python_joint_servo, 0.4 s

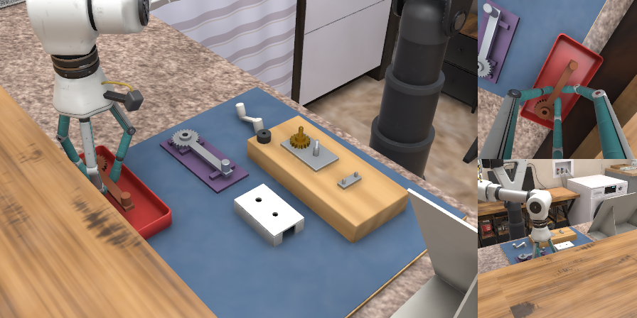R joints 79 17 -88 66 80 -84 50, 701 -79 58, 1 0 -100, 100 -1 1, 19, tips 0 -16 201, 14 8 200, -13 9 199. Torso joints 488. Camera 926 555 636, -47 -60 -64, -78 63 -1
arm.servo_j([1.374, 0.293, -1.535, 1.157, 1.396, -1.469, 0.878])
arm.gripper.move(0.019)
arm.move_thumb(0.000, -0.016, 0.201)
arm.move_index(0.014, 0.008, 0.200)
arm.move_middle(-0.013, 0.009, 0.199)
torso.move(0.488)

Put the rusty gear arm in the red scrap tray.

arm.servo_j([1.335, 0.270, -1.546, 1.111, 1.371, -1.436, 0.854])
arm.gripper.move(0.004)
arm.move_thumb(0.000, -0.005, 0.198)
arm.move_index(0.013, 0.000, 0.198)
arm.move_middle(-0.012, 0.002, 0.198)
